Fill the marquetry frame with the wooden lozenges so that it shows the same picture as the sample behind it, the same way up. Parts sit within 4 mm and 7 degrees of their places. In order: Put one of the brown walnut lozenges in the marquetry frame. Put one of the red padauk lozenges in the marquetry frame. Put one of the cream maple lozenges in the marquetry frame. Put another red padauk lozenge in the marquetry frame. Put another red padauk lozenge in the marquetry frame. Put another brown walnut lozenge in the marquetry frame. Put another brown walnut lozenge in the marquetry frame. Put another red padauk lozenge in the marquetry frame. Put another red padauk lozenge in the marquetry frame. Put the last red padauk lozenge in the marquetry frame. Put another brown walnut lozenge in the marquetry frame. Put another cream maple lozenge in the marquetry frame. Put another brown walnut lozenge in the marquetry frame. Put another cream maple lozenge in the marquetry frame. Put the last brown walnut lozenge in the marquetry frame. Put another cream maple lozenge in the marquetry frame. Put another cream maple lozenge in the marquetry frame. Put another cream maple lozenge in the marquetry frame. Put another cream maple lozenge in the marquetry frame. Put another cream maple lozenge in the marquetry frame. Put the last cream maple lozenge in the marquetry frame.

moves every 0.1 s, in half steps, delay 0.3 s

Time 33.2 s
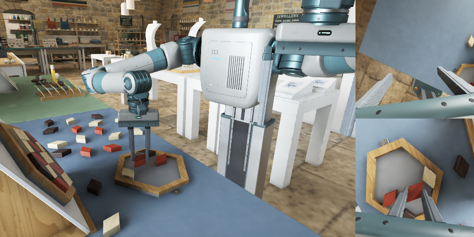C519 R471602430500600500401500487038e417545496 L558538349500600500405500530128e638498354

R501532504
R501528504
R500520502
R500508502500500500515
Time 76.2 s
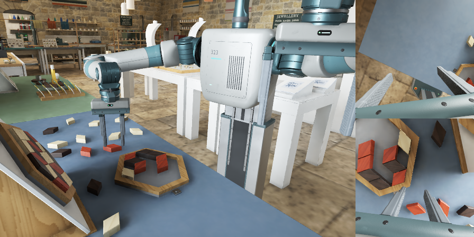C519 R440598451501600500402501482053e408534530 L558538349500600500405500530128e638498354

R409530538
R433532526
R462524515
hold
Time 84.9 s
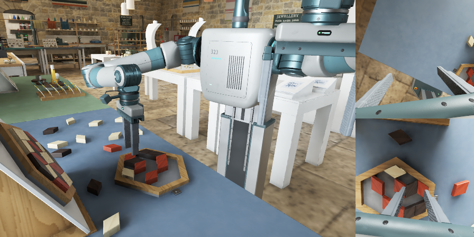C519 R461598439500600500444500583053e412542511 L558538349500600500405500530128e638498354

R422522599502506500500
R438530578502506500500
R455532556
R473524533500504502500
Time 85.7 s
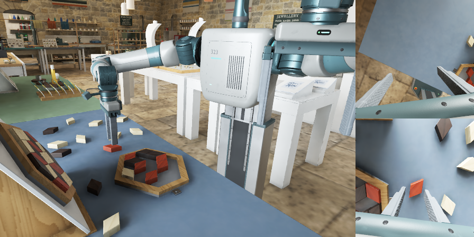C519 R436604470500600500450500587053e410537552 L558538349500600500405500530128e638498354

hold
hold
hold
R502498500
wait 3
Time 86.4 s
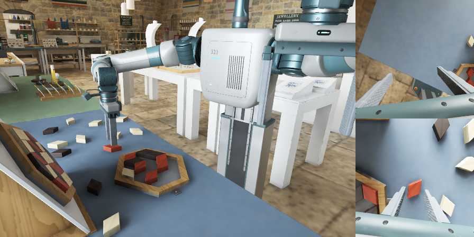C519 R435605471500600500451500587053e410537552 L558538349500600500405500530128e638498354

R502520500500496500500
R502536500500494500500
R502538502500494500500
R502524502
R502510502
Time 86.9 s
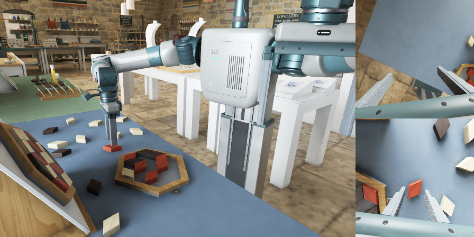C519 R435605471500600500451500587053e410538552 L558538349500600500405500530128e638498354

hold
R502500502
R502500502500500500482
hold
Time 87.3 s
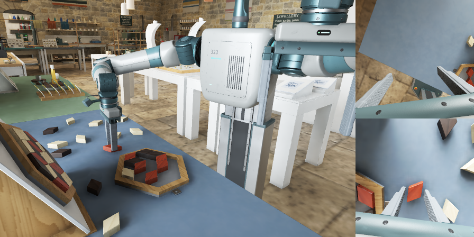C519 R435611470500600500448500586053e411540552 L558538349500600500405500530128e638498354

R500498502
hold
R500494502
R502478500
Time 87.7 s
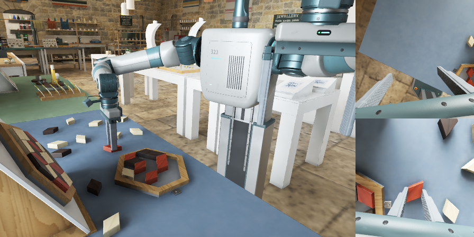C519 R435611470500600500448500586038e411540552 L558538349500600500405500530128e638498354

R506458497500496500500
R525436481500484500500e488476468
R548426463500470500500
R573438443500460500500
R589456430500456500500
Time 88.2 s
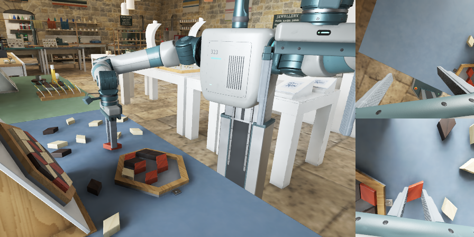C519 R436607470500600500447500585038e410539552 L558538349500600500405500530128e638498354

R599476424500454500500
R602488422500454498500
R602494422500452498500e514512360
R602498422500454498500
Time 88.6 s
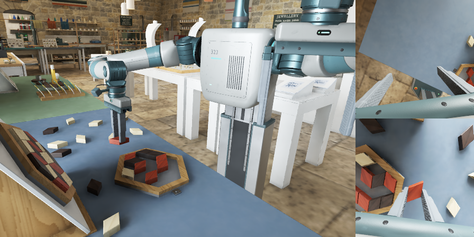C519 R447598461499600500430500572038e408537539 L558538349500600500405500530128e638498354

R602498420500454500500
R602498422500454500500
R602498420498454500500
R602498422498452498500
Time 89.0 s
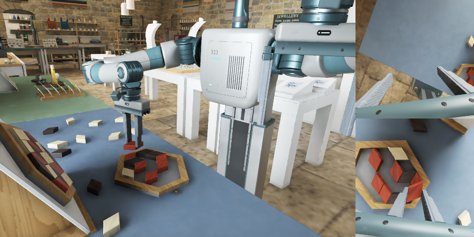C519 R464597447500600500414500551038e410539516 L558538349500600500405500530128e638498354

R602502422498452498500
R603504424500454498500
R597510427498454500500
R590516432498456500500
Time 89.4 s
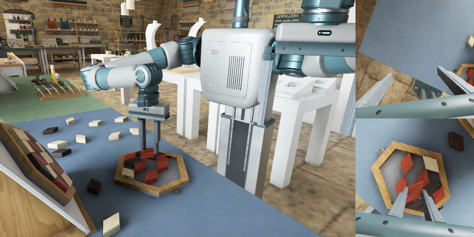C519 R481597434500600500403500526038e417541493 L558538348500600500405500530128e638498354

R572522445498460500500
R552524461498466498500
R529518479498478498500
R513510492
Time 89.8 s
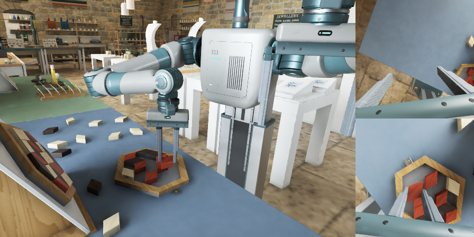C519 R495599423500600501400500503038e428543474 L558538348500600500405500530128e638498354

R504502499
hold
hold
R501504504
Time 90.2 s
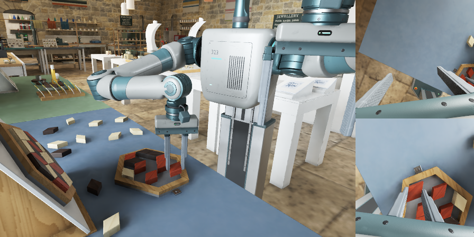C519 R501602417500600500401500488038e433544467 L558538348500600500405500530128e638498354

R501510506
R501520506
R501526506
R501530504
R498528502
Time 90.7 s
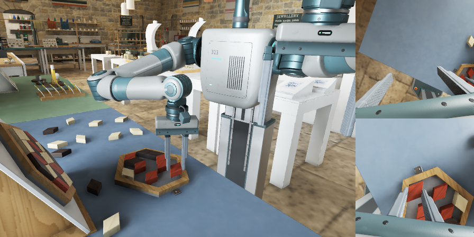C519 R502602417500600500401500487038e433545468 L558538348500600500405500530128e638498354

R498518502
R500510502500500500515
hold
hold
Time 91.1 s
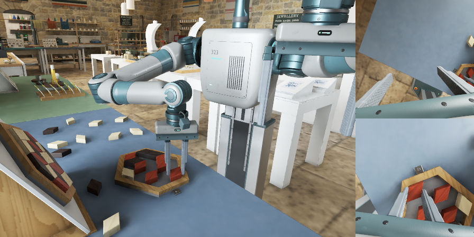C519 R502607418500600500401500487038e434548468 L558538348500600500405500530128e638498354

hold
hold
hold
hold
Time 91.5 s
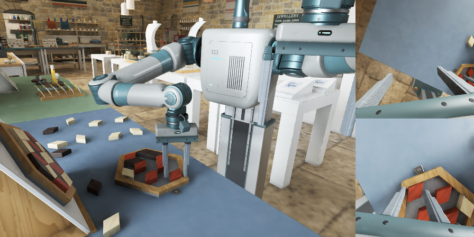C519 R502609418500600500401500487053e434549469 L558538348500600500405500530128e638498354

hold
R499496504
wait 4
R497478505
R487456508500502500500
R454442518500506500500
R418444532500512500500
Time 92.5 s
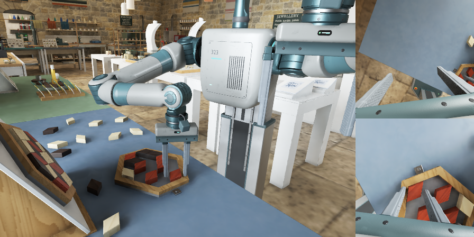C519 R502609418500600500401500487053e434548469 L558538348500600500405500530128e638498354

R386458544500516500500
R370474549500518500500
R365488552500520500500
R364494550500520500500e441478616
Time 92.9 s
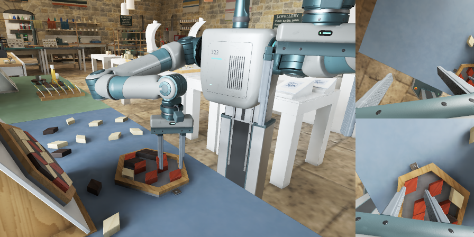C519 R498602419500600500401500489053e429544472 L558538348500600500405500530128e638498354

R365498552500520500500
R362498550500518500500
R363498552500518502500
R363498552500518502500
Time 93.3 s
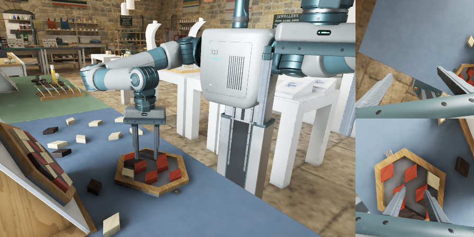C519 R474598428500600500400500501053e418540491 L558538349500600500405500530128e638498354

R363498552500520502500
R363498552500520500500
R363498552500520500500
R364498550500520500500
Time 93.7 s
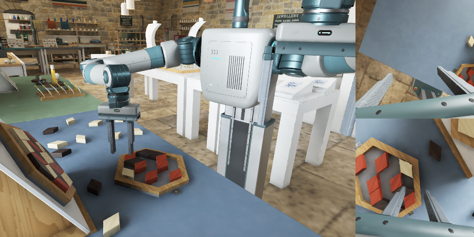C519 R451598435500600500401500512053e411537510 L558538349500600500405500530128e639498354

R364500550500518502500
R365500552500518502500
R365502552500518502500e497484555
R365504552500520502500e498482549
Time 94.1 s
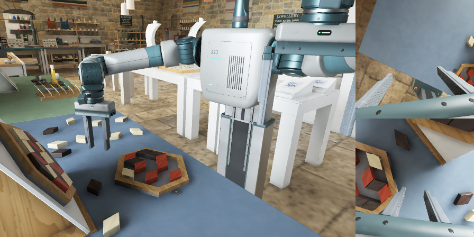C519 R429598443501600500403501523053e408535526 L558538349500600500405500530128e638498354

R372512548500520502500
R383520542500520502500
R407530536500516502500
R433534526498514502500
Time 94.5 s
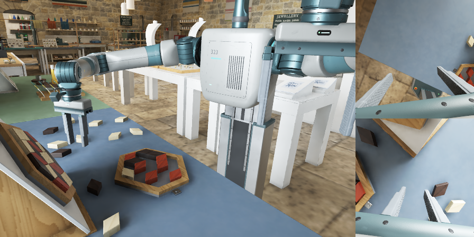C519 R409598450501600500405501532053e407532537 L558538349500600500405500530128e638498354

R462526517
hold
hold
hold
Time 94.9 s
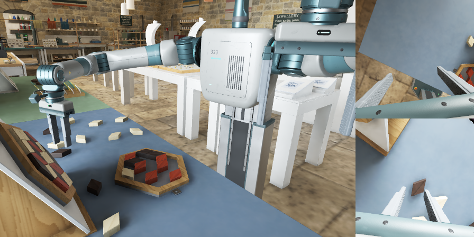C519 R391602457501600500409501542053e408532541 L558538349500600500405500530128e638498354

hold
hold
hold
R502498500
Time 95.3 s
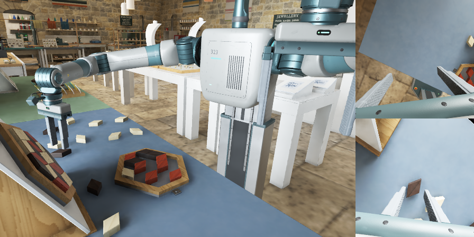C519 R387605458500600500410500544053e408533541 L558538349500600500405500530128e638498354

R504498499
hold
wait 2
R502516498
R503530495
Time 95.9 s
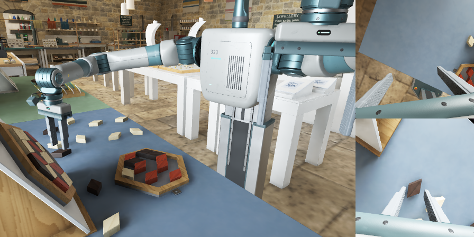C519 R388605458500600500410500544053e408533541 L558538349500600500405500530128e638498354

R504532497
R502522498
hold
hold
hold
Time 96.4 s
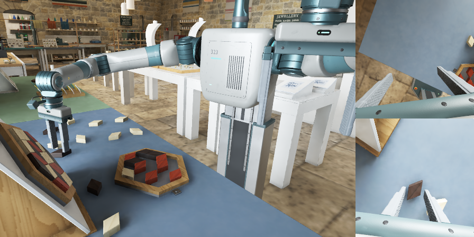C519 R388609457500600500410500544053e408535540 L558538349500600500405500530128e638498354

R502498502500500500482
hold
hold
hold
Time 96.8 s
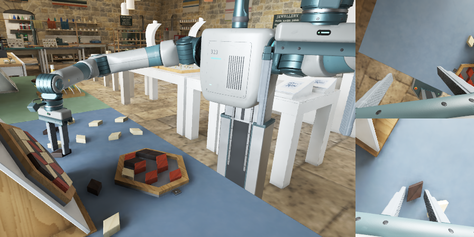C519 R388610457500600500410500544053e408535540 L558538349500600500405500530128e638498354

R502494502
R502476502
R510452496
R537432481500506500500
R573428465500510500500
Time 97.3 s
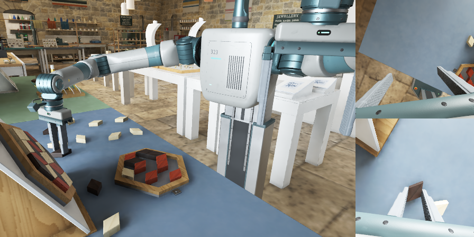C519 R388610457500600500410500544038e408535540 L558538349500600500405500530128e638498354

R605442449500514500500
R624462440500516500500
R633480437502518500500
R635492434500518500500
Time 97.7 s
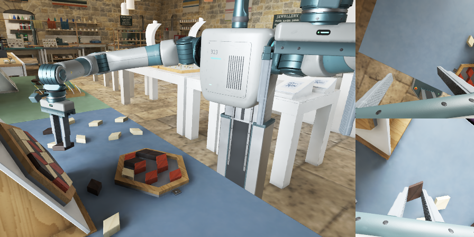C519 R395600454500600500412500547038e408532539 L558538349500600500405500530128e638498354

R635496436500516498500e506510416
R635498436500516498500
R635498436500516498500
R637498436500516498500
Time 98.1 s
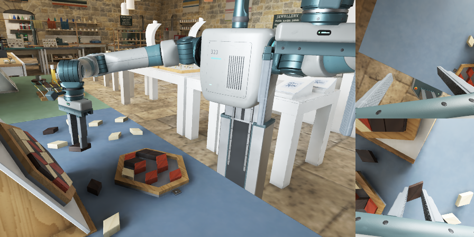C519 R416597443499600500417499556038e408533529 L558538349500600500405500530128e638498354

R635500436500518500500
R635498436500518500500
R635498434500518500500
R635498436500516498500
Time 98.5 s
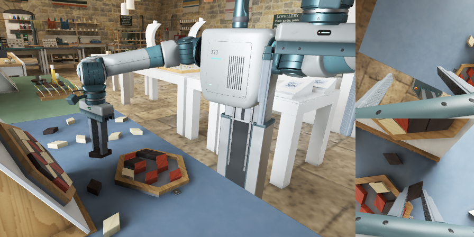C519 R438597432500600500422500563038e409535514 L558538349500600500405500530128e638498354

R635500436500516498500
R635502436500516498500
R628508440500516498500
R618512443498516500500
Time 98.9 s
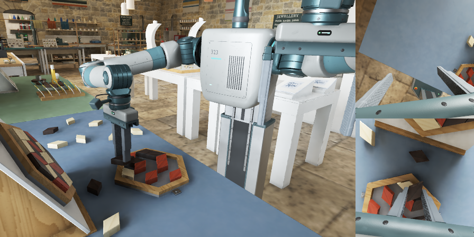C519 R460597421500600500429499571038e415539495 L558538348500600500405500530128e638498354

R596520455498514500500
R572524467498512500500
R542518483
R519510493
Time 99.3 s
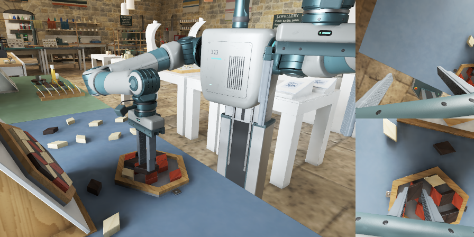C519 R481598411500600500436500577038e426542477 L558538348500600500405500530128e638498354

hold
hold
hold
hold
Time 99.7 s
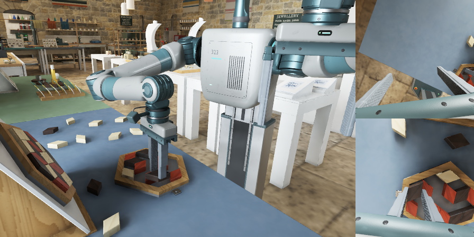C519 R488601407500600500439500579038e432545470 L558538348500600500405500530128e638498354

hold
hold
R499498504
hold
R499498504
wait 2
R499502504
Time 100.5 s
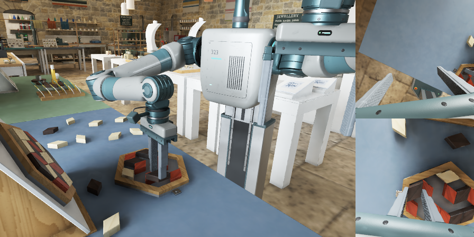C519 R488601407500600500439500579038e431545470 L558538348500600500405500530128e638498354

R499508504
R499516504
R500522502
R500524502
R500522502
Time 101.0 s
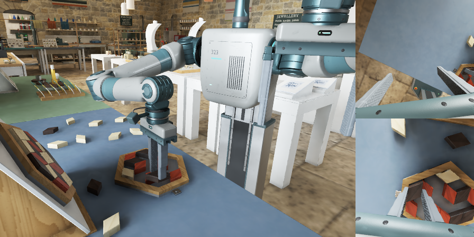C519 R488602408500600500439500579038e431545470 L558538348500600500405500530128e638498354

R501514504
R501506504500500500515
hold
hold
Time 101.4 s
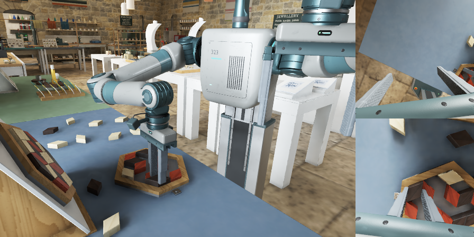C519 R488606407500600500439500579038e432547471 L558538348500600500405500530128e638498354

hold
hold
hold
R497478496
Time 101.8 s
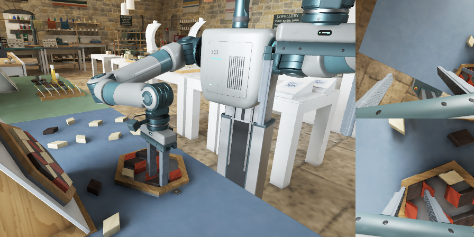C519 R488607408500600500439500579053e432548471 L558538348500600500405500530128e638498354

R490460488
R472448456500498500500
R452454423500494500500
R435468395500492500500
R429482384500490500500
R425492381498490500500
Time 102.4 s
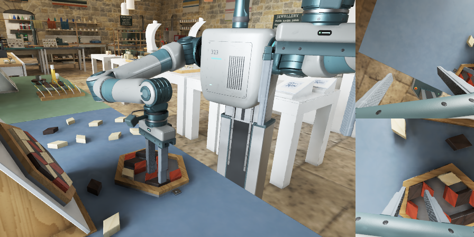C519 R486602405500600500439500579053e432545469 L558538349500600500405500530128e638498354

R425500381498490500500
R428510387496490501500
R434520398496490503500
R448532420496492503500
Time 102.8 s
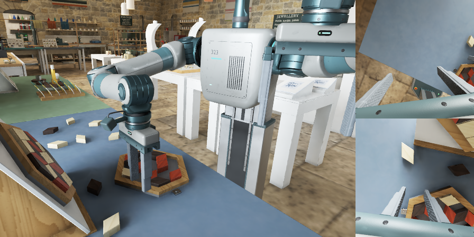C519 R476598387500600501435499576053e436539462 L558538348500600500405500530128e638498354

R462534444496492503500
R478526469
R490514488
hold
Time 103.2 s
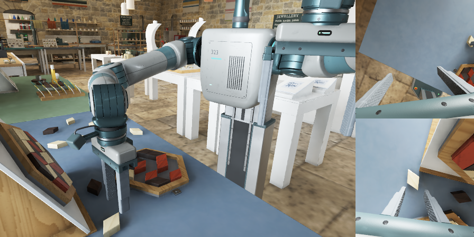C519 R465601369501600501431500572053e446535452 L558538348500600500405500530128e638498354

R498500502
hold
hold
R502518502500498500500
